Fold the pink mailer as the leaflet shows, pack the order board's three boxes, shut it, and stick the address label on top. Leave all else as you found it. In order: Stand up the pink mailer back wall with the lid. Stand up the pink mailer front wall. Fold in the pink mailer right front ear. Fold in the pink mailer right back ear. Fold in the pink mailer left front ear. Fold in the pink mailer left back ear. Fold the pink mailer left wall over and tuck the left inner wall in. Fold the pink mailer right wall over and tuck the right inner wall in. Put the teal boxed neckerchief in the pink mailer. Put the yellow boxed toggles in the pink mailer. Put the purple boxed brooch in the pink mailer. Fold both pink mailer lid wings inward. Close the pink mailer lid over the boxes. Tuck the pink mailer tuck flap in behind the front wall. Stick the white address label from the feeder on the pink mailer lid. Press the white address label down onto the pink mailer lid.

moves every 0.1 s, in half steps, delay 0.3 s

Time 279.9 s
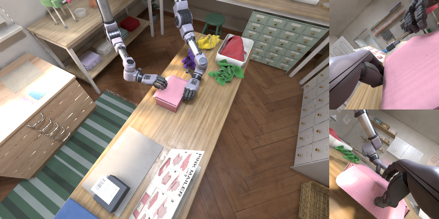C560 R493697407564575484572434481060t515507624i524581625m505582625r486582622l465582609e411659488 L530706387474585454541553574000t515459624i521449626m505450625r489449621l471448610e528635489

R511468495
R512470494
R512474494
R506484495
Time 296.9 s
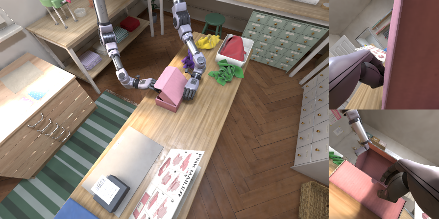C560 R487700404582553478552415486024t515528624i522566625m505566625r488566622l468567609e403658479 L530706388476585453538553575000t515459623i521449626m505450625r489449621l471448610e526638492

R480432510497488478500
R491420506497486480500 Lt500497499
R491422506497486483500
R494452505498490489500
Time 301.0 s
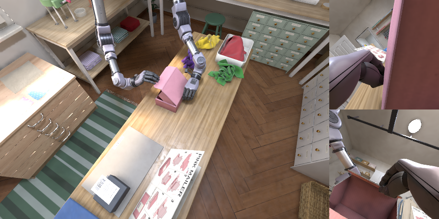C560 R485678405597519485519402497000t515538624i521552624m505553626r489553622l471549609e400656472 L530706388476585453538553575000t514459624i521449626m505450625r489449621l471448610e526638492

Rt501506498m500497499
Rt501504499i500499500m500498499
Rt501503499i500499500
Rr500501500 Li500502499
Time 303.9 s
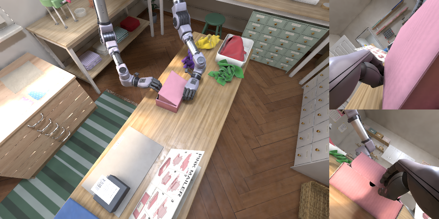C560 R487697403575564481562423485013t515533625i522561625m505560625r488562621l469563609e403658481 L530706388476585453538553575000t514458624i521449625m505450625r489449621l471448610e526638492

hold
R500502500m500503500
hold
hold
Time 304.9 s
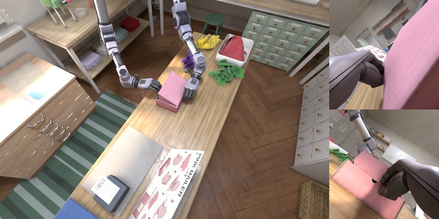C560 R487700403575564482562423485014t515533625i522561625m505562625r488562622l469563609e403658480 L530705388476585453538553575000t514459624i521449625m505450625r489449621l471448610e525639492

Rm500500501 L466478557500532500500
Rm500499500 L477496542500540500500
L488502523500528500500
L489508515t502494498i500505499m500503499
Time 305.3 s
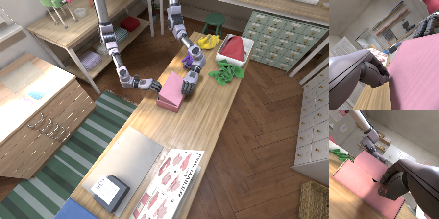C560 R487700402575564482562423485015t515533625i522561625m505563626r488562622l469563609e404658479 L526693393475585454540553575000t514459624i521449625m505450625r489449621l471448610e516648503

L492510511t502491496i499506498m500504498
Lt504483492i499511495m500506497
L498506503t505476487i499516492m500509495
Lt504479490i499513494m500507496
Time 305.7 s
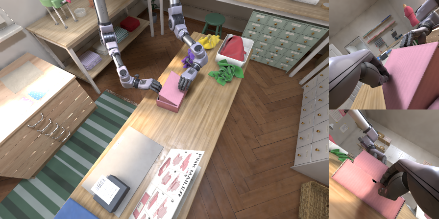C560 R488700402575564482562423485013t515533625i522561625m505560625r488562621l469563609e404658479 L522692399467585459554553566000t513457623i521448626m505449626r489449621l471448610e518648504

R499500502t500503500r500499500l500499500 Lt505477488i499515493m500508495
R493496502500496500500t500506499i500496500r500496500l501496500 L496508505500496500500
R483486503500492503500t500506500 L495510506500494500500
R468464506503486512500t500505500i500496500r500496500l501496500 L494514508t505478489i499516493
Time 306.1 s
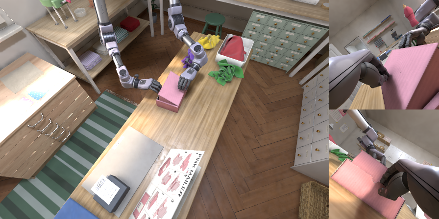C560 R487700402575564482562423485013t515533625i522561625m505561625r488562621l469563609e403658479 L522693400467585459554553566000t513454622i521449625m505449625r489449621l471448610e518648504

R465446511503482522500t500504500i500496500r500496500l501496500 L496512505500498500500t505477489
R478444506504482525500t500505500i500496500r500496500l501496500
R498456499502484524500i500496500r500496500l501496500 L499506502t505478489
R509458494501484523500i500495500r500496500l501496500
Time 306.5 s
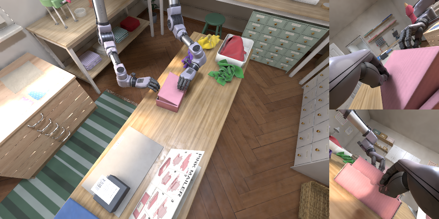C560 R483695404572569489568427489005t515539625i521557625m505561625r488557621l470558609e400658479 L521694401468585458552553567000t513454622i521449626m505449625r489449621l471448610e517649506

R512464494501484523500t500504498i500498499m500498499r500498500l500499500
R523476492501482526500t501509497i500496498m500496499r500499500l500499500
R536490492499480529500r500499500
R545496493496480529500t501504499i500498499m500499500
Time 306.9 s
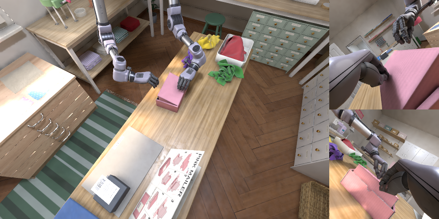C560 R482686404559581498581441498000t515542625i521553626m505561625r489552621l471553609e401657477 L521694401468585457551553567000t513453622i521449626m505448625r489449621l471448610e516650506

R545498493496480529500
R545498493498480530500t501502499
R542496493497482528500
R527496497497488518500
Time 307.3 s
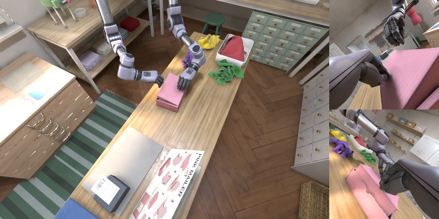C560 R489684402541591504590459511000t515545624i521555625m505558625r489551621l471553609e416655470 L521694401468585458551553567000t513453622i521449626m505448625r489449621l471448610e516650506

hold
hold
hold
R507510500
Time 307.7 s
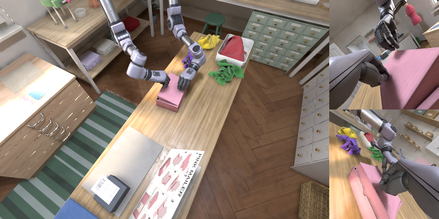C560 R495683401525597506594474521000t515544624i521554625m505559625r489551621l471553609e432650465 L521694401468585458551553567000t513453622i521449626m505448625r489449621l471448610e516650506

R514520498500502500500
R518524499
R516524499
R504532501
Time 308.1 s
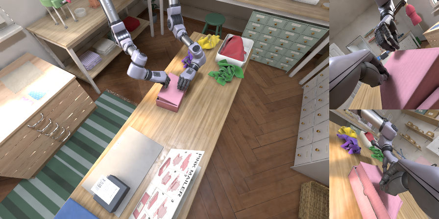C560 R496685401525597506594474521000t515544624i521554625m505559625r489551621l471553609e432649465 L521694401468585457551553567000t513453622i521449626m505448625r489449621l471448610e516649506

R493538502 L499502502
R490538503 L500492500
R493530502 L500482500
R496524502 L501476498
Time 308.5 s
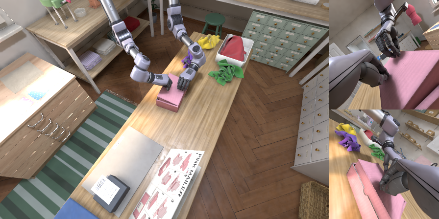C560 R498691401525597506594474521000t515545623i521555625m505559625r489551621l471553609e434649464 L521695401468585458551553567000t513453622i521449626m505448625r489449621l471448610e516649506

R499520502 L500480500
R499512502 L497486500
L499496502
L500500500t504485494i499513495m500507497
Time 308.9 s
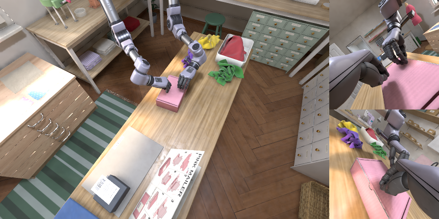C560 R497697401525597506594474521000t515545623i521555625m505559625r489551621l471553609e433649464 L521691401468585458551553567000t513453622i521449626m505448625r489449621l471448610e516650506

Rt501506498i500494498m500499499 Lt503494497i499507497m500504498
Rt502511495i499492497m500497499 Lt502502500i500502499m500502499
Lt501503500m500501500
Rt501502499i500496499m500500501 Li500502500
Rt501499501i500498500m500502501 L498500499
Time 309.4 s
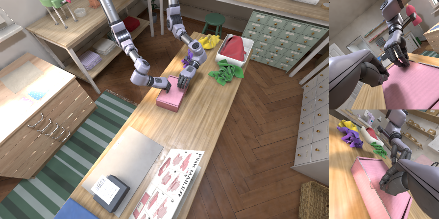C560 R497697401525597505594474521000t515546623i521555625m505558624r489551621l471553609e433649464 L521690401468585458551553567000t513454622i521449626m505448626r489449621l471448610e515650507

Rt501499500
Rt501502499i500496499m500501500 L500500500m500501499
Rt501507497i499494497m500498499
Rt502510496i499492497m500497499
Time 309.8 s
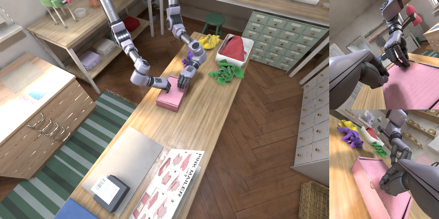C560 R497698401525597505594474521000t514546623i521555626m505558625r489551621l471553609e433649464 L521690401468585458551553567000t514458623i521449626m505449626r489449621l471448610e515650507

R500486500t501501499i500498499m500499500 L500484500m500501500
R500458500t501499500i500499500m500501501 L500456500
R489442505 L500446500
R468448514m500501500 L500458500
R450458521 L500470500m500501499
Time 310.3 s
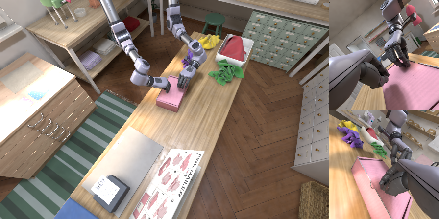C560 R497697401525597506594474521000t514547622i521555625m505557624r489551621l471553609e433649464 L521689401468585458551553567000t514458623i521449626m505449625r489449621l471448610e515650507

R446462523i500498499 L497472500
R458470517 L500478500m500502499
L500488500
R496498502t501502500
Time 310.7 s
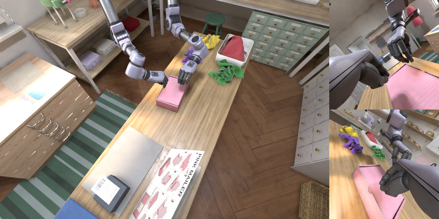C560 R491685404525597505594474521000t514545623i521555626m505558625r489551621l471553609e429652468 L521679401468585458551553567000t514458623i521449626m505449626r489449621l471448610e513650507

Rt500497501i500498500m500498500l500499500
R500500500t500498501i500497500m500496500
Rt500497502i500499501m500497501
Rt500488503i501512503m500506502r500496497l500499500
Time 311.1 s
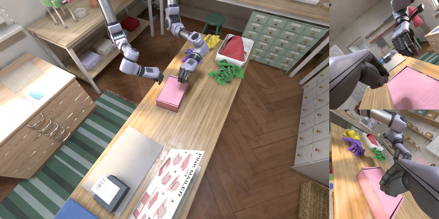C560 R486681406525597505594474521000t514544623i521555625m505558625r489551621l471553609e424654470 L521676401468585458551553567000t514458623i521449626m505450625r489449621l471448610e513650506

Rt499470503i503531503m500523504r501486483l502490493
Rt501459501i504545499m500536503r501483462l504481475
Rt502466499i503534497m500542498r500492455l502485459
Rt502473495i502519496r499503465l500498460
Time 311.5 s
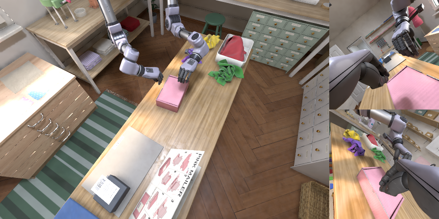C560 R486681406525597505594474521002t514539625i521556627m505556626r489550621l471552609e424654470 L521676401468585458551553567000t514458623i521449626m505450625r489449621l471448610e513650506

Rt500484496i501510497r499506483
hold
Rt500497499r500501498
Rm500501500r500501499 Lt501498499
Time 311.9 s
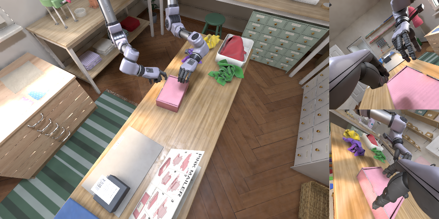C560 R486681406525597505594474521089t515496625i525600626m505602627r489536572l474534568e424654470 L521676401468585458551553567000t514458623i521449626m505450625r489449621l471448610e513650506

R497500500500506493500t500507501i499494501m500497500 L506500519i500502499
R495502504499514482500t500510501i499490501m500493500 L516500556503498500500t501498500
R489504509497520473500t500512501i499488501m500490500 L523502587504498498500
R486502512497522470500t500511501i499490500m500490500 L526502596504498498500
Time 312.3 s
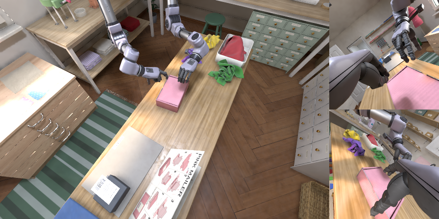C560 R486681406525597505594474521096t515488623i526606624m505606625r489540566l473538560e424654470 L521676401468585458551553567000t514458623i521449626m505450625r489449621l471448610e513650506

R489500509498522469500t500511500i499490500m500490500 L527498592504498498500
R492502507498520469500t500511500i499490500m500489500 L526498590504500498500
R491502509496520468500t500511500i499489500m500489500 L527500592504500498500
R490504510497522470500t500511500i499489500m500489500 L526500590504498498500
